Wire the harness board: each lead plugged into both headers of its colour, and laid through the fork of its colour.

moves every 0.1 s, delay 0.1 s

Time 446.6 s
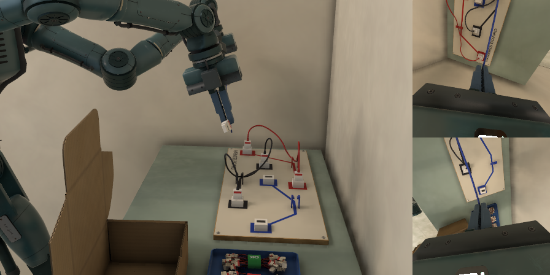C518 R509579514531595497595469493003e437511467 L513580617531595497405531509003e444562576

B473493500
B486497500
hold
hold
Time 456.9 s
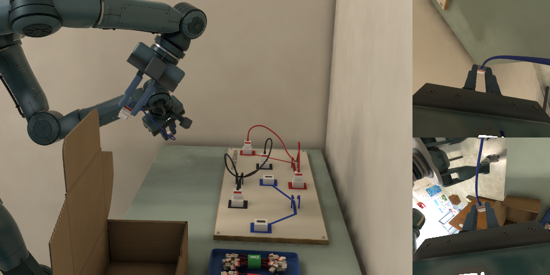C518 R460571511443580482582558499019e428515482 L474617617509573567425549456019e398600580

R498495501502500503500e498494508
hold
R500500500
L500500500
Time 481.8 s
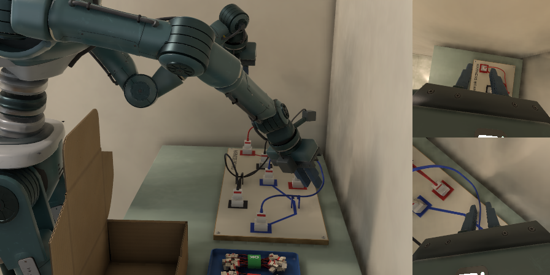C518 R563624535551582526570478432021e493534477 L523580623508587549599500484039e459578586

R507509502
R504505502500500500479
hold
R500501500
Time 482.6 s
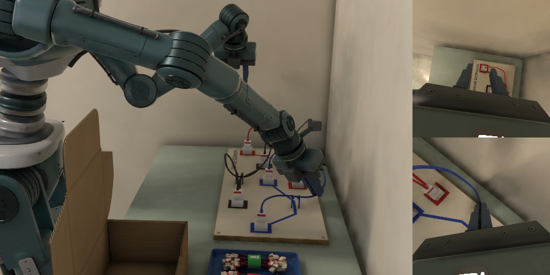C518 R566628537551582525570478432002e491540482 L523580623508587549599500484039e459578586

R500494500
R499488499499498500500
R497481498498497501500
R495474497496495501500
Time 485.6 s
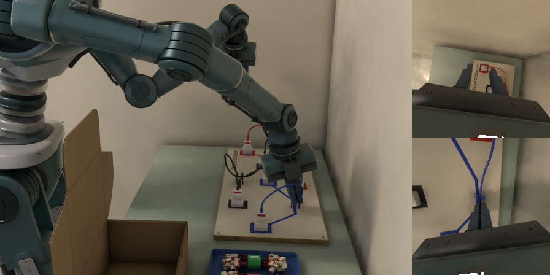C518 R552631527524596514596474512002e492535476 L523580623508587549599500484039e459578586

R503504500500502500500
R505502500500503500500
R504499500500503500500
R501497500500503500500
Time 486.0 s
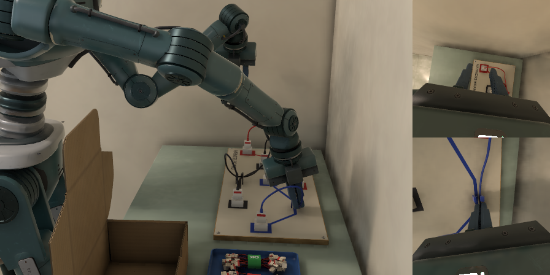C518 R553632527525596514596474509002e492538478 L523580624508587549599500484039e459578586

hold
hold
hold
R500500500500500500512
hold
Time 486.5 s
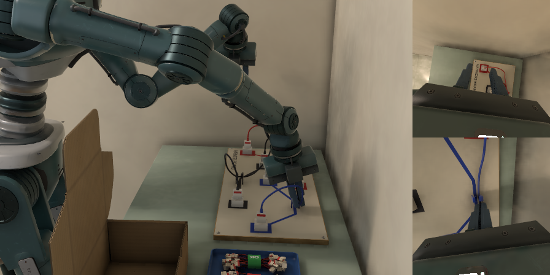C518 R553631527525596513596474507002e492537478 L523580624508587549599500484039e459578586

hold
hold
hold
R499497500
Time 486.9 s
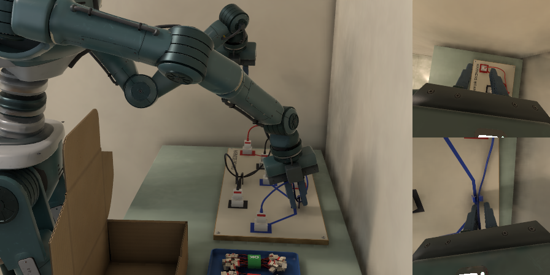C518 R553631527525596513596474507014e492537478 L523580624508587549599500484039e459578586

R498494499500500500504
R498487498
R497479498500500500504
R496469498e503472487
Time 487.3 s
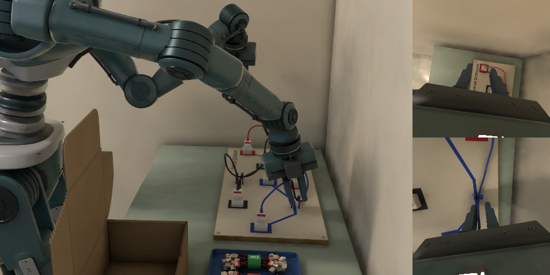C518 R552628527525596513596474507022e492534477 L523580623508587549599500484039e459578586

R495463498
R496461498
R496464499
R497473499
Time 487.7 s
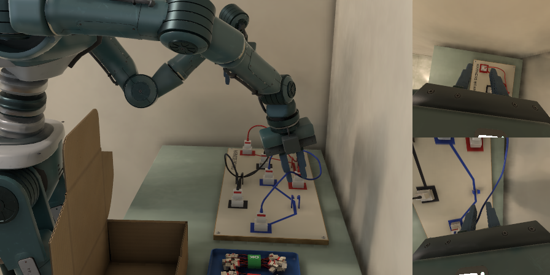C518 R551613526526596513596473507022e493523471 L523580624508587549599500484039e459578586

R498483500
R499493500
hold
R500500500
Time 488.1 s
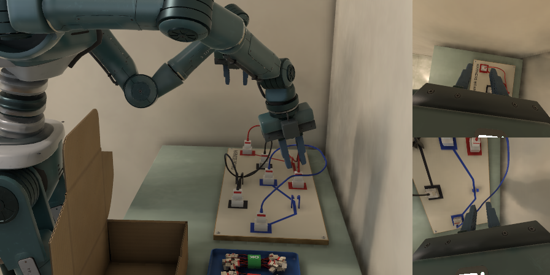C518 R550607525525596513596474507022e493517468 L523580624508587549599500484039e459578586

hold
hold
hold
hold
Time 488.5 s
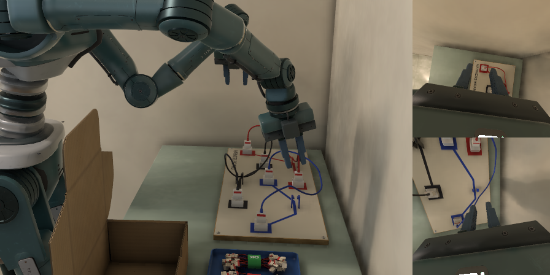C518 R550606525525596513596474507022e493517468 L523580624508587549599500484039e459578586

hold
hold
hold
hold
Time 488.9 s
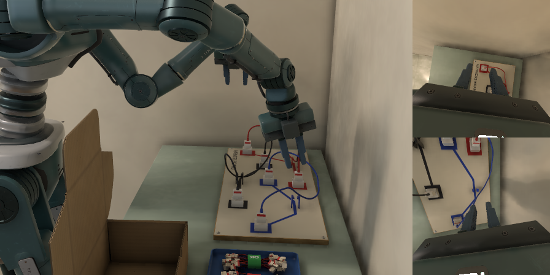C518 R550606525525596513596474507022e493517468 L523580623508587549599500484039e459578586

hold
hold
R500501501500503500500
R501503501500507501500
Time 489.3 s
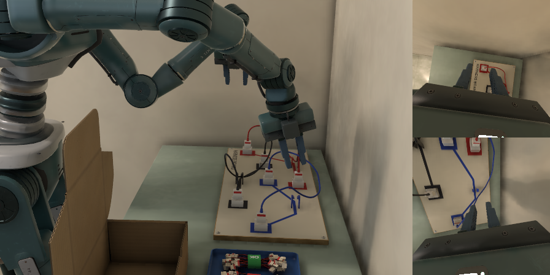C518 R550607525525596513596474507022e493517468 L523580623508587549599500484039e459578586

R502506502499514502500
R502509503498519502500
R502510504498523502500
R502511504498525503500
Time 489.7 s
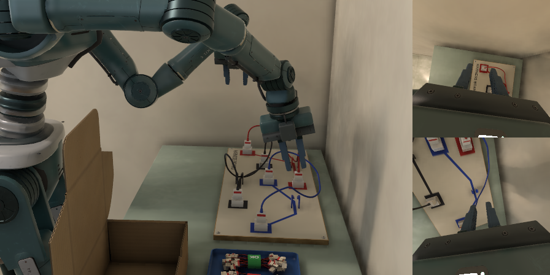C518 R551609527525597506596476486022e494518473 L523580623508587549599500484039e459578586

R502511504498526503500
R501512504498526503497
R501511503498526503500
R501512503498525503500
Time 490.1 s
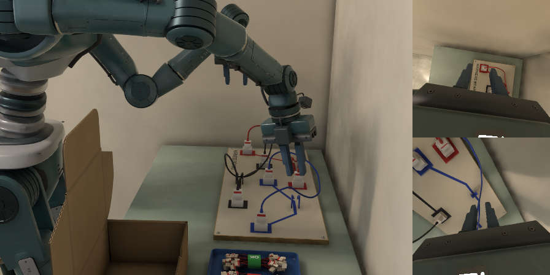C518 R551614528521598494585479452019e495522482 L523580624508587549599500484039e459578586

R501513503498521503500
R501515502498516502500
R502516499499510501500
R502516498
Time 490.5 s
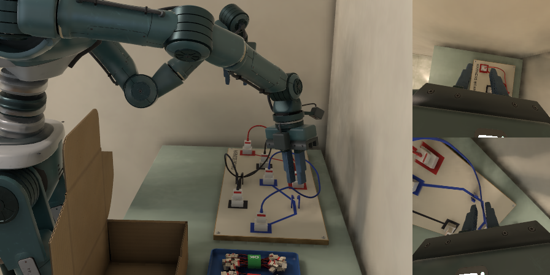C518 R552619529516598486569479431019e494529492 L523580624508587549599500484039e459578586

R502513498500501500500
R502509499500500500481
hold
hold
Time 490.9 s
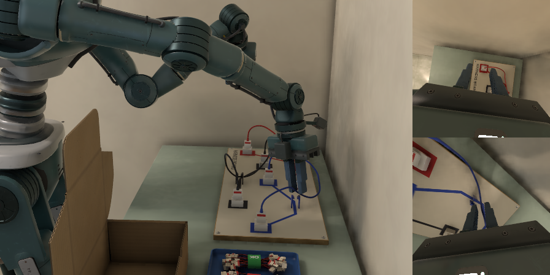C518 R553624529515598486568480429012e492535495 L523580623508587549599500484039e459578586

hold
hold
R500499499500498498500
R500498499502496497500
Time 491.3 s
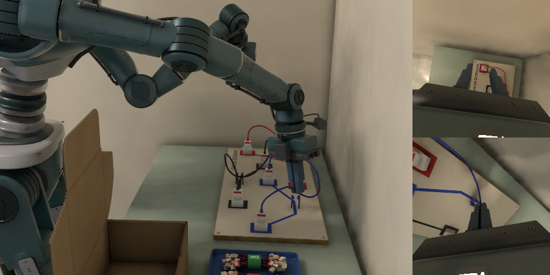C518 R553624529515598486568480430002e492535496 L523580624508587549599500484039e459578586

R501497498504493495500
R501496498505490493500
R500494498507486491500e503488465
R500493498508483489500e502487464
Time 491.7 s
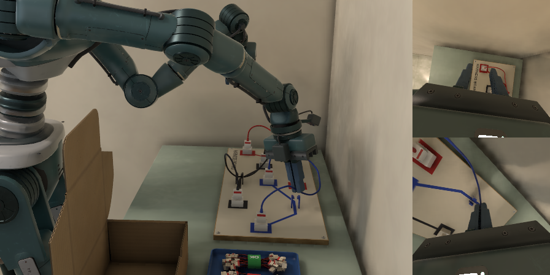C518 R553623528523597492573478435002e494531488 L523580623508587549599500484039e459578586

R500494498508481490500
R499495498507479492500
R499498498506478494500
R500500498505477495500
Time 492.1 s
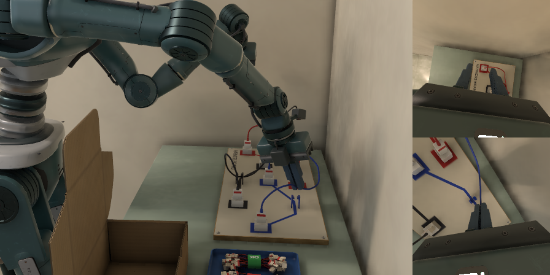C518 R552621527535593514586473458002e494526474 L523580624508587549599500484039e459578586

R499502498504476497500
R499502499502477498500
R499502498501480499500
R499502499501484499500
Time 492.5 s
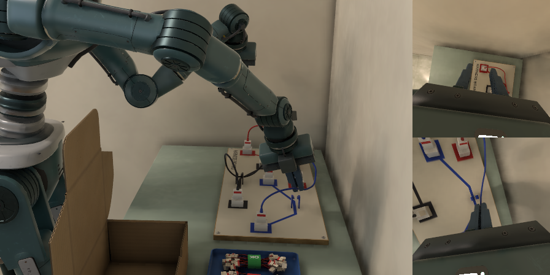C518 R552621527532590529595471487002e492529466 L523580623508587549599500484039e459578586

R499502499501489499500
R499501500501492499500
hold
R500500499
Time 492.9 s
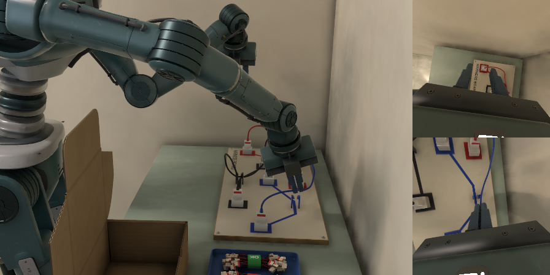C518 R552622527528589535595470501002e490533463 L523580624508587549599500484039e459578586

hold
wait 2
R500502501500497500500
R500505502500494500500
R500509503500491500500
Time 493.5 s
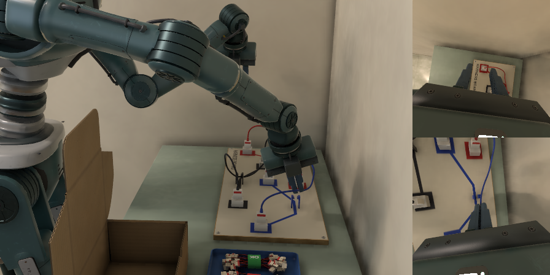C518 R552622526527589536595470502002e490533463 L523580624508587549599500484039e459578586

R500511503500489500500
R500513502500491500500
R500513501500495500500
R500513500
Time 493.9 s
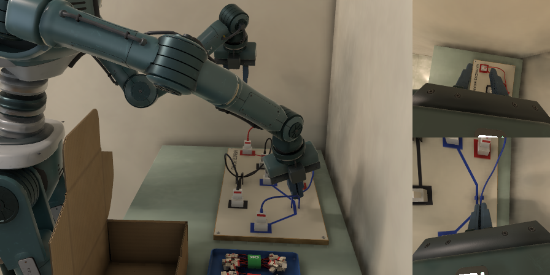C518 R552627528522590539594470515002e489539465 L523580623508587549599500484039e459578586

R500513500
R500511501
R500507500500501500500
R499503499500508502500
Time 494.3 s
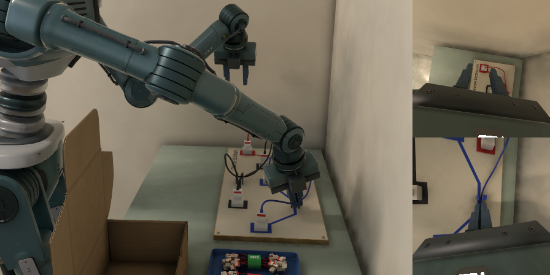C518 R551632528521590539594470517002e488543467 L523580623508587549599500484039e459578586

R498501498502516505500
R497500499504522507500
R496500499505527508500
R494500500505529509500e504485500
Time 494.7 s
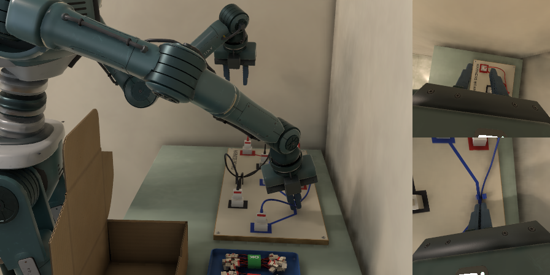C518 R551632527524590537597476497002e489542467 L523580624508587549599500484039e459578586

R494500501506530508500e504484501
R494500502508529507500e505486503
R495501502508528506500e502492500
R496500502507525505500e501497499
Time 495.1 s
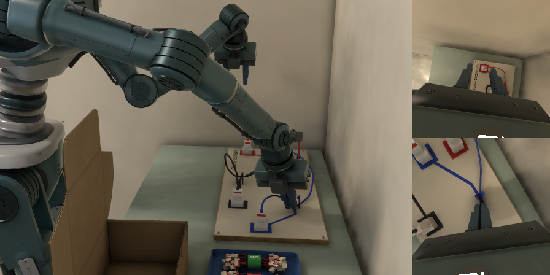C518 R548633528529589534589489455002e490536467 L523580624508587549599500484039e459578586

R497501502506520504500e499502497
R499500501504512502500
R499500500502505501500
hold
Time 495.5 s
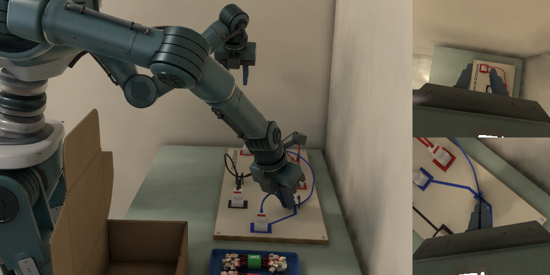C518 R547633528533588533573498432002e490536466 L523580623508587549599500484039e459578586

R500500500
R500500500500500500513
hold
hold
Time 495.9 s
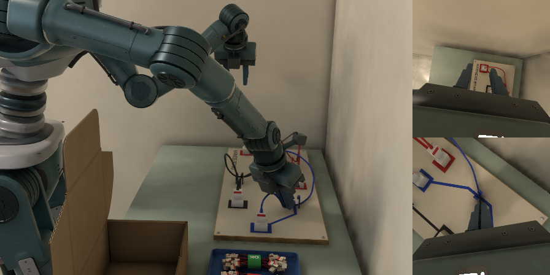C518 R547633528534588533572498431002e490536466 L523580624508587549599500484039e459578586

hold
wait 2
R501500500500500500511
R502500499500500500514
R501498499
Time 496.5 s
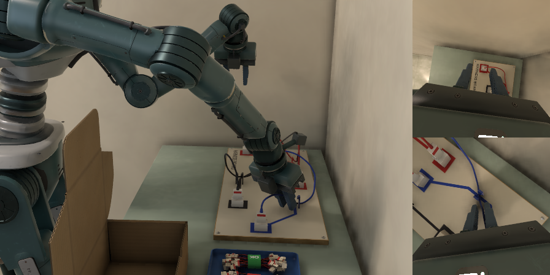C518 R547633528534588533572498431018e490536466 L523580624508587549599500484039e459578586

R500494499500500500505
R500486500
R501478499
R500467498
